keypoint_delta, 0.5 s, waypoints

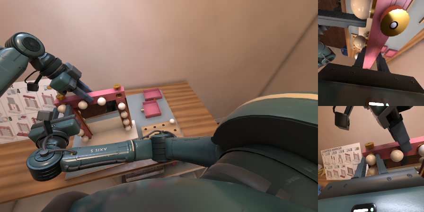R -345 320 311, -38 8 92, 92 1 39, 28. L -269 307 375, 41 90 14, -31 -1 95, 31. Base. Head -35 44. Camera 605, 0 69 72, 100 0 0

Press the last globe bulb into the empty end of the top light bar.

R502500496489502494511503504 L503514502508501468489500527 B500500500
